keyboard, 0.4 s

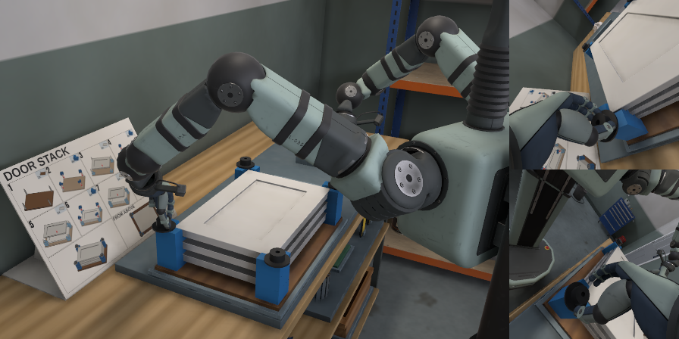R 235 541 1218, 0 100 1, -36 1 -93, 46, tips 12 10 104, 20 68 105, 6 69 105, -8 34 55. L -181 563 986, 1 100 0, -13 0 -99, 22, tips 28 -23 103, 20 -59 105, 4 -58 105, -8 -36 47. Base. Camera 716, 1 41 91, 100 -3 0

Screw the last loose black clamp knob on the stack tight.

R> d1 r1 s1 L> d2 r1 s1 q36 z13 thumb -6 9 1 index -1 -9 1 middle 0 -8 1 ring 0 0 3
